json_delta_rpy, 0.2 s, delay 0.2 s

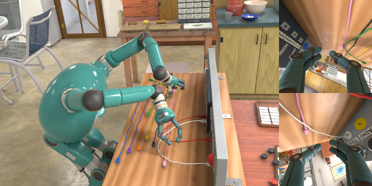R 630 -377 924, 42 -60 -69, 91 29 29, 20, tips 0 -19 145, 12 18 147, -12 18 146. L 585 136 919, 32 67 -67, -94 15 -29, 20, tips 0 19 145, 12 -18 146, -12 -18 146. Base. Camera 800 -1381 1717, -25 84 -47, 97 24 -8

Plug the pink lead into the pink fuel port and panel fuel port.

{"right": {"position": {"x": -12.2, "y": -12.5, "z": -12.4}, "rotation": {"roll": 0.1, "pitch": -0.2, "yaw": -7.8}, "grip": 0.15}, "left": {"position": {"x": -13.1, "y": 31.0, "z": -7.8}, "rotation": {"roll": 0.0, "pitch": -0.2, "yaw": 7.2}, "grip": 0.15}}
